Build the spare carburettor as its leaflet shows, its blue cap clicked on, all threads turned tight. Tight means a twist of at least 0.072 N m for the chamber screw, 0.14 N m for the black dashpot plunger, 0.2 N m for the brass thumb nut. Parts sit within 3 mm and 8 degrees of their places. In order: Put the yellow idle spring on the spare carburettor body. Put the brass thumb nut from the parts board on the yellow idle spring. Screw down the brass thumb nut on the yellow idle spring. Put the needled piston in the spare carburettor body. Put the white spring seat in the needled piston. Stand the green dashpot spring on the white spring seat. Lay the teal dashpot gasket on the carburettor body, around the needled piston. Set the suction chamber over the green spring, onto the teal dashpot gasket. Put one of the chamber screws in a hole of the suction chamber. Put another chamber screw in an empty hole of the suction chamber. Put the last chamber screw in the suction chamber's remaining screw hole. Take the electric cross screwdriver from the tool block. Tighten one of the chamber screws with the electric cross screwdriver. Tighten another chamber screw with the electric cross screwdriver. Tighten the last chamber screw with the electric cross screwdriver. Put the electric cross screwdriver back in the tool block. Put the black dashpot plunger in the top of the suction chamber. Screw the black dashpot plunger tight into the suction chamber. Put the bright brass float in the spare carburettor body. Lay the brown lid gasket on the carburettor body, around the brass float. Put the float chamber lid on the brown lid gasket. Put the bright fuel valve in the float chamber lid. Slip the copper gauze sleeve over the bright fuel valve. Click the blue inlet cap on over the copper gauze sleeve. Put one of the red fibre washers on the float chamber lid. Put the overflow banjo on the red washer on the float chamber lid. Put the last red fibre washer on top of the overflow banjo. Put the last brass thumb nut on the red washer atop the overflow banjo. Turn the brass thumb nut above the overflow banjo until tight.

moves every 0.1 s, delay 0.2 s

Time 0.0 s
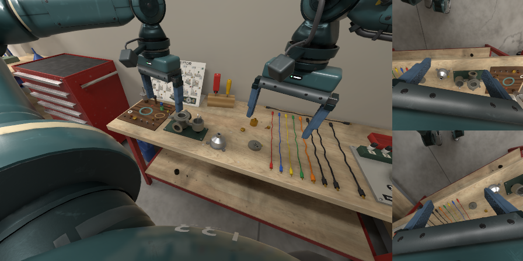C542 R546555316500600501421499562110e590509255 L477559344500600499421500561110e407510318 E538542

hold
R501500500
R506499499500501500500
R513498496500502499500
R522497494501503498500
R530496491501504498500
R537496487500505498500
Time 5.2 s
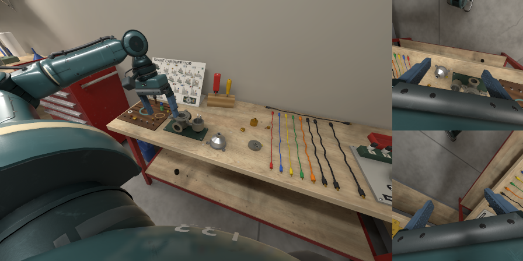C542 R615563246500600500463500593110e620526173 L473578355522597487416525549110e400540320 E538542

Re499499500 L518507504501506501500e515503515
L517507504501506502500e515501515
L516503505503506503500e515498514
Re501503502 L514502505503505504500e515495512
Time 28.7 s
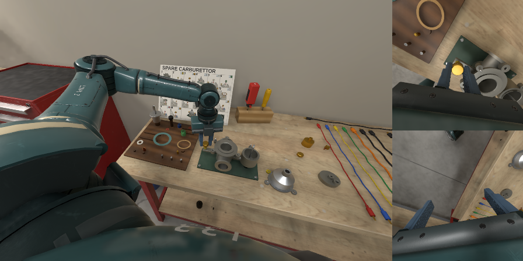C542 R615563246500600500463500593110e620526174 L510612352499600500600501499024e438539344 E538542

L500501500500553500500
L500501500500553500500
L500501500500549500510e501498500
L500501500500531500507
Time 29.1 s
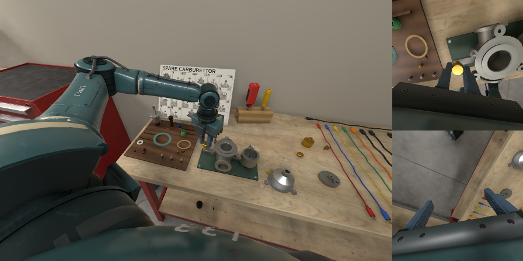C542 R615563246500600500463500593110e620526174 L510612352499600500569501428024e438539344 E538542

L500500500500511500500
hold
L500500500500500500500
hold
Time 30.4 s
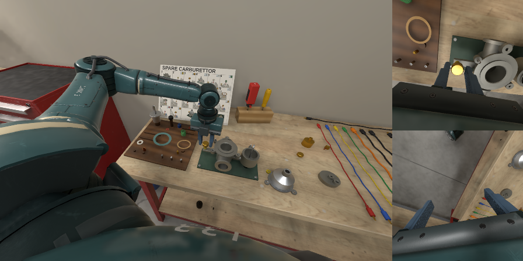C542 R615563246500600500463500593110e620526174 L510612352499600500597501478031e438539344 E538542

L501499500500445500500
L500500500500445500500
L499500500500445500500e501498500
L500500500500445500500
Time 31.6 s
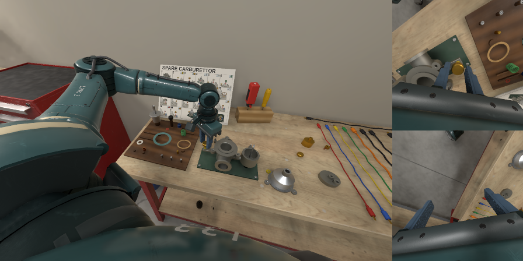C542 R615563246500600500463500593110e620526174 L510612352499600500436500577031e438539344 E538542

L500499500500445500500
L499500500500445500500e501499500
L500500500500445500500
L501500500500445500500
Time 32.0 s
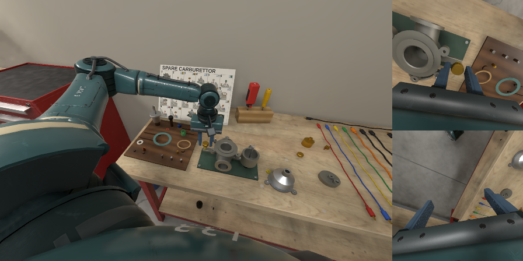C542 R615563246500600500463500593110e620526174 L510612352499600500400499505031e438540344 E538542

L500501500500445500500
L500500500500445500500e501498500
L500500500500445500500
L500499500500449500500
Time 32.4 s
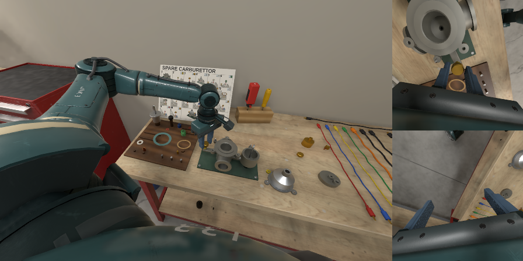C542 R615563246500600500463500593110e620526174 L510612352499600500429499430031e438540344 E538542

L499500500500468500500
hold
hold
L500500500500500500468
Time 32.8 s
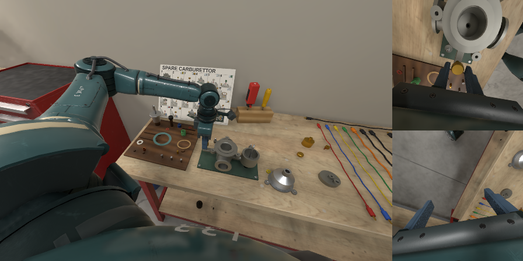C542 R615562246500600500463500593110e620526174 L510612352499600500480500402031e438539344 E538542

hold
hold
hold
L500500500500504500500
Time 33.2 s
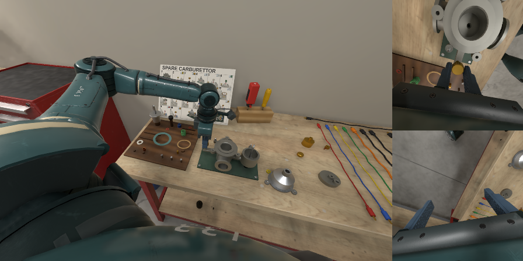C542 R615562246500600500463500593110e620526174 L510612352499600500480500402025e438539344 E538542

L500500500500523500500
L500500500500543500500e500499500
L500500500500552500500
L500500500500553500500
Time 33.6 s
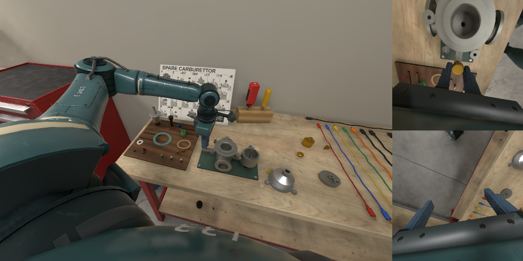C542 R615562246500600500463500593110e620526174 L510612352499600500458499409024e438540344 E538542

L500500499500554500500e501497500
L500500499500554500500
L500500499500554500500
L500500499500554500500
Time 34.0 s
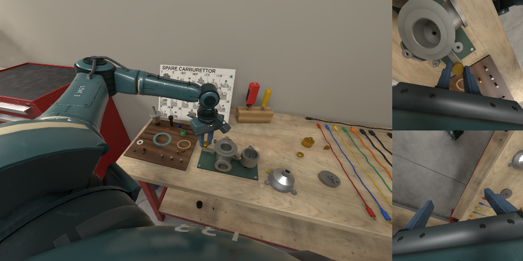C542 R615563246500600500463500593110e620526173 L510612352499600500405499468024e438539344 E538542

L500500499500554500500e501498500
L499500499499554500500
L499500499499554500500
L499500499500554500500
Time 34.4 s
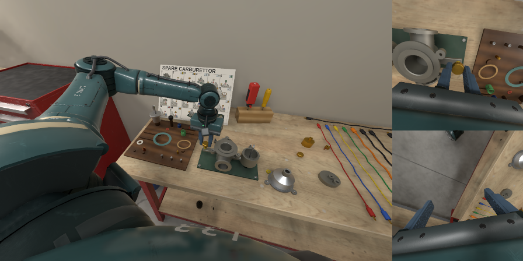C542 R615563246500600500463500593110e620526174 L510612352499600500411499546024e438539344 E538542

L499500499500554500500e501498500
L499500499500554500500
L499500500500554501500
L499500500500554501500
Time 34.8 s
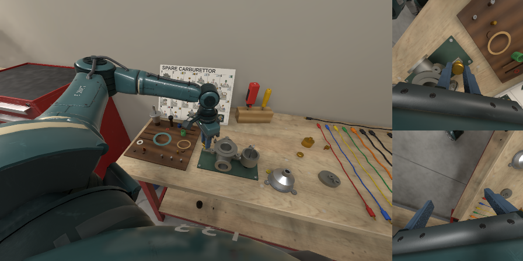C542 R615563246500600500463500593110e620526173 L510612352499600500473500596024e438539344 E538542

L499500500500554500500e501499500
L499500500500554500500
L499500500500554500500
L499500500500554500500e501499500
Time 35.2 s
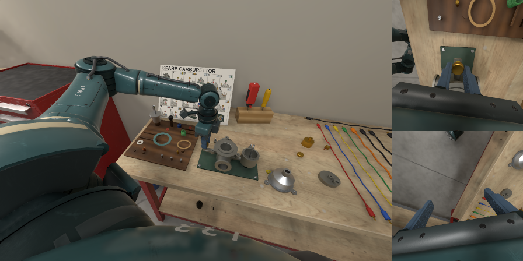C542 R615563246500600500463500593110e620526174 L510612352499600500551500586024e438539344 E538542

L499500501500554500500
L499500501500554500500
L499500501501554500500e501499500
L499500501501554500500
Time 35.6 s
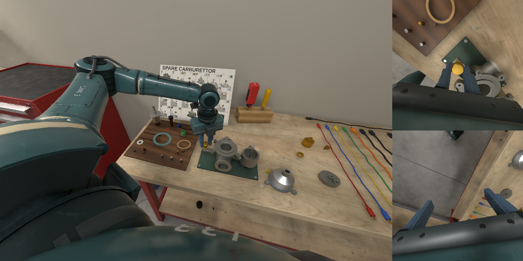C542 R615563246500600500463500593110e620526174 L510612352499600499598501522024e438539344 E538542

L500500501500554500500
L500500501500554500500e500499500
L500500501500554500500
L500500501500550500510
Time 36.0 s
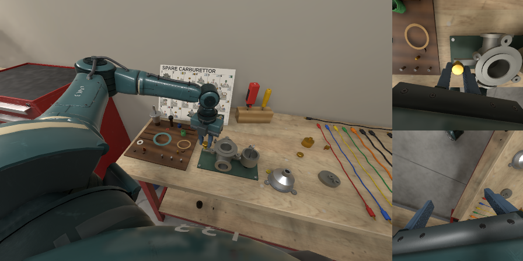C542 R615563246500600500463500593110e620526174 L510613352499600500583501444024e438539344 E538542

L500500500500532500507
hold
hold
hold
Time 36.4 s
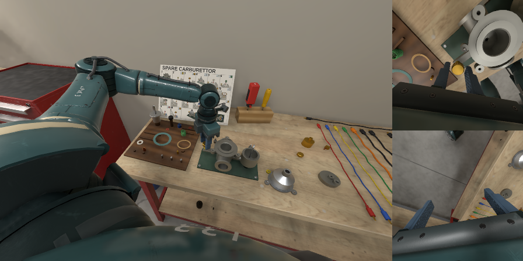C542 R615563246500600500463500593110e620526174 L510613352498600500538500408031e438539344 E538542

hold
L500500500500478499500e501498500
L500500500500455500500
L500500500500447500500
L500500500500446500500e501500500
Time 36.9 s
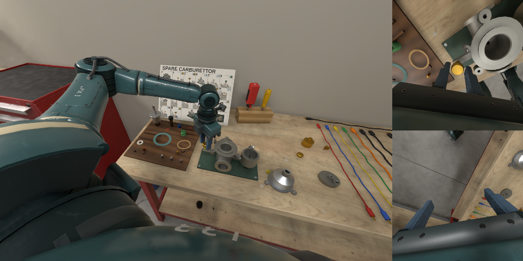C542 R615563246500600500463500593110e620527173 L510613352499600500558500419031e438540344 E538542

L500500500500446500500
L500500500500446500500
L500500500500446500500e502498500
L500500500500446500500
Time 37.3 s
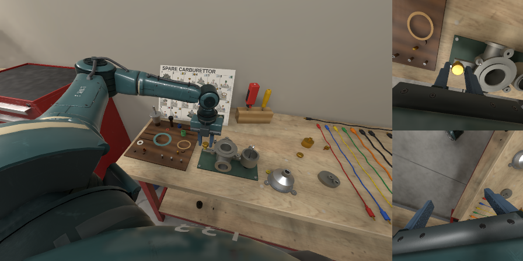C542 R615563246500600500463500593110e620526173 L510613352499600500599501486031e438540344 E538542

L500500500500446500500
L500500500500446500500
L500500500500446501500
L500500500500446501500e503498501
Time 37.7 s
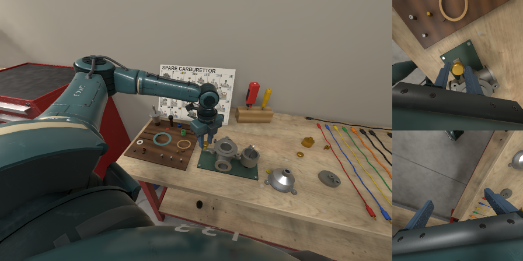C542 R615562246500600500463500593110e620526174 L510612352499600500578500562031e438539344 E538542

L500500500500446500500
L500500500500446499500
L499501500500446500500e500500499
L500500500500447500500
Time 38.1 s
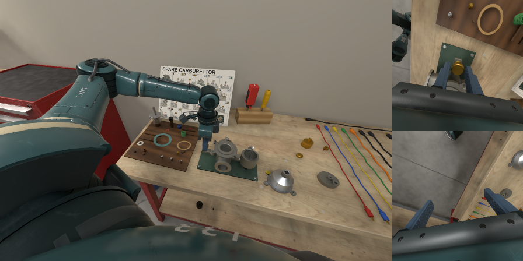C542 R615564246500600500463500593110e620527173 L510614352499600500508500600031e438541344 E538542

L501499500500446500500
L500499500500446500500
L499501500500446500500e500499500
L500500500500446500500
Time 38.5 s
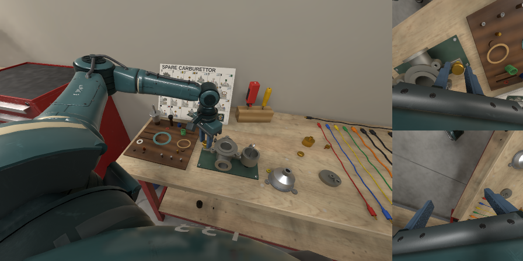C542 R615561246500600500463500593110e620526174 L510611352499600500433499575031e438538344 E538542

L500500500500446500500
L500500500500446500500e499500500
L500500500500446500500
L501500500500446500500e499499500
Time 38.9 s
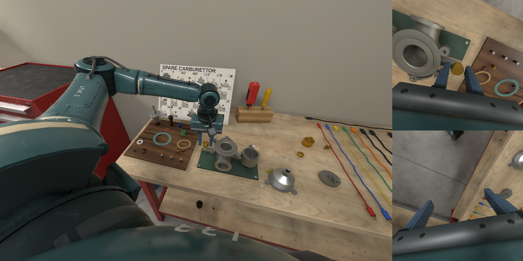C542 R615562246500600500463500593110e620526174 L510612352499600500400499503031e438539344 E538542

L500500500500446500500
L500500500500446500500
L500500500500446500500e501498500
L500500500500450500500
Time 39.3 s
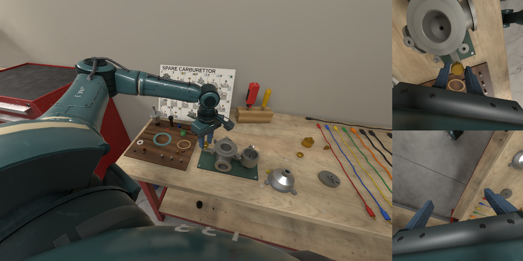C542 R615563246500600500463500593110e620526174 L510613352499600500429499429031e438540344 E538542

L500500500500469500500
L499500500500489500500
hold
L500500500501500500468
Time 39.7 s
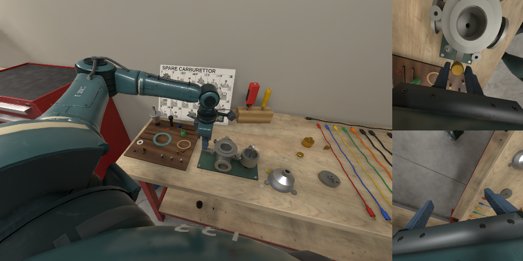C542 R615563246500600500463500593110e620526174 L510613352499600500480499402031e438540344 E538542

L501500500
L501500500500501500500
hold
L500500500500504500500
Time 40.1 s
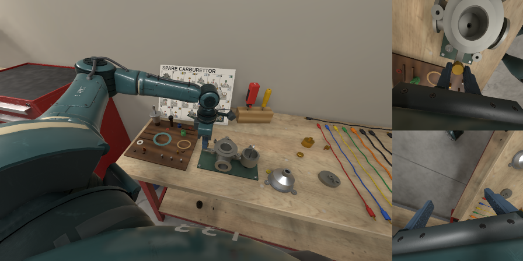C542 R615563246500600500463500593110e620526174 L510613352499600500480500402025e438540344 E538542

L500500500500522500500
L500500500499543500500
L500500500499552500500e501498500
L500500499500553500500
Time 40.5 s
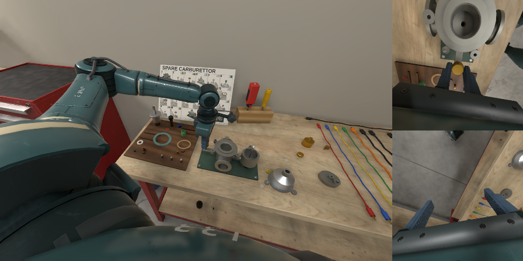C542 R615563246500600500463500593110e620526174 L510613352499600500458500409024e438540344 E538542

L500500499500554500500
L500500499499554500500e500498500
L500500499499554500500
L500500499500554500500
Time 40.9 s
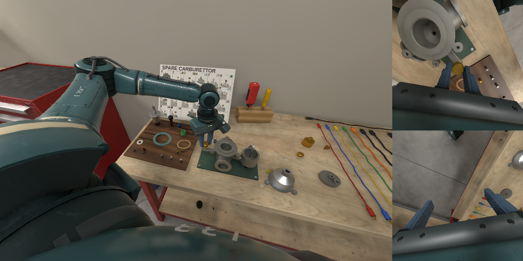C542 R615562246500600500463500593110e620526173 L510612352499600500405499468024e438540344 E538542

L500500499500554500500
L499500499500554500500e501500500
L499500499500554500500
L499500499500554501500
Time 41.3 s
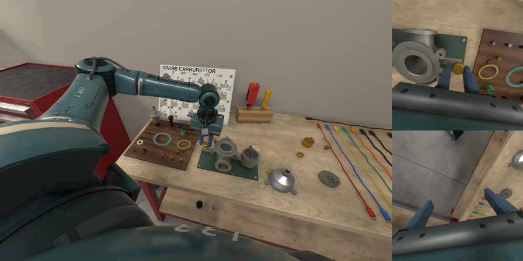C542 R615563246500600500463500593110e620526173 L510613352499600500411499546024e438540344 E538542

L499500499500554501500e500497500
L499500499500554501500
L498500500500554501500
L498500500500554500500
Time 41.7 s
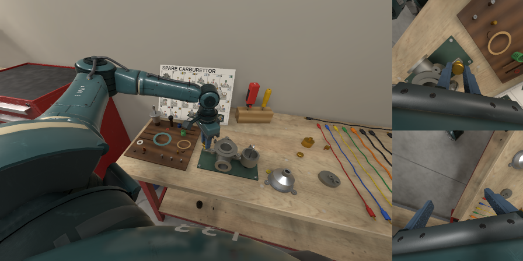C542 R615563246500600500463500593110e620526173 L511613352499600500473500596024e438539344 E538542

L498500500500554500500e501499500
L498500500500554500500
L499500500501554500500
L499500501501554500500e501500500
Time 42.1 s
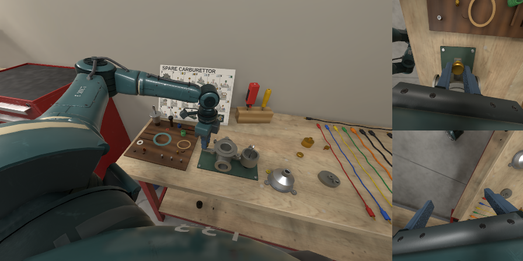C542 R615563246500600500463500593110e620526173 L510613352499600500551501586024e438540344 E538542

L499500501501554500500
L499500501500554500500
L499500501500554500500e501499500
L499500501501554500500
